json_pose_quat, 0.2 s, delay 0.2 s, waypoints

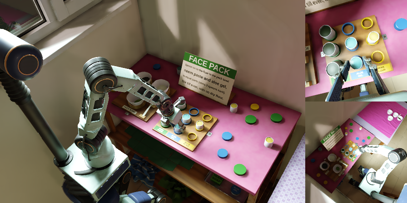R 393 -162 37, 30 -1 -95, 0 -100 1, 49. Base. Camera -272 -727 1146, 47 51 -72, 62 -77 -13
{"arm": {"position": [0.393, -0.162, 0.037], "rotation": [0.003, 0.988, -0.001, 0.153], "gripper": 0.049}, "base": [0.000, 0.000, 0.000]}

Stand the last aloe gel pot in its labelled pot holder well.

{"arm": {"position": [0.394, -0.162, 0.041], "rotation": [0.005, 0.987, -0.002, 0.159], "gripper": 0.051}}
